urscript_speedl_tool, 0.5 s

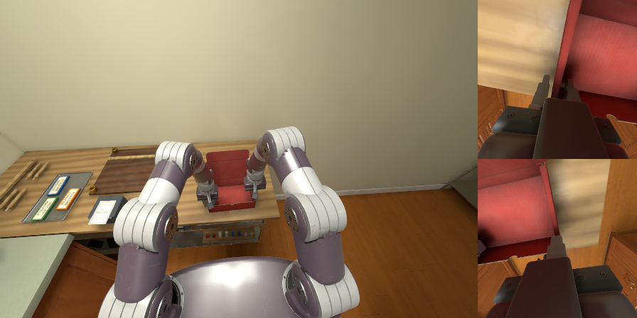R 74 754 451, 3 100 0, 99 -3 12, 0. L -146 801 427, -3 100 0, 99 3 12, 32. Base. Camera 844, 0 74 67, 100 0 0

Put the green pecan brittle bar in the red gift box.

speedl(in_tool([-0.132, 0.154, -0.056, 0.02, 0.01, -0.47]), a=5) # right
rq_move(226) # right
speedl(in_tool([0.003, -0.128, -0.153, -0.01, 0.06, 0.02]), a=5) # left
rq_move(160) # left
set_base([0.000, 0.000, 0.000])
